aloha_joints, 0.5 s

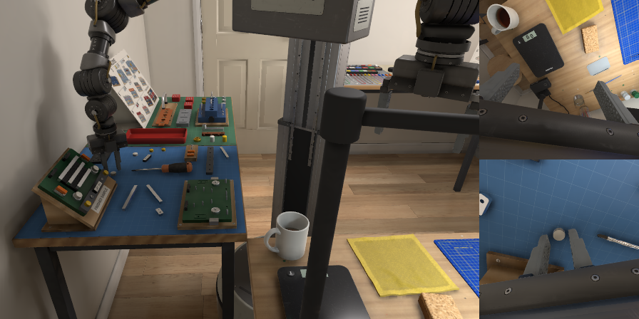R joints 62 48 -115 77 -42 -9 51, 437 -436 27, 0 0 -100, -93 36 0, 29. L joints -42 132 17 127 -46 6 152, 398 412 363, 0 0 -100, 0 100 0, 110. Torso joints 926. Camera 998 479 590, -72 -51 -47, -59 81 2
[-0.737, 2.312, 0.299, 2.214, -0.811, 0.112, 2.648, 1.00, 1.082, 0.830, -2.004, 1.348, -0.728, -0.159, 0.891, 0.26, 0.926]

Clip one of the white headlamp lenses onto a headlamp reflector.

[-0.738, 2.312, 0.300, 2.213, -0.810, 0.112, 2.648, 1.00, 1.052, 0.808, -2.003, 1.303, -0.701, -0.158, 0.878, 0.00, 0.926]
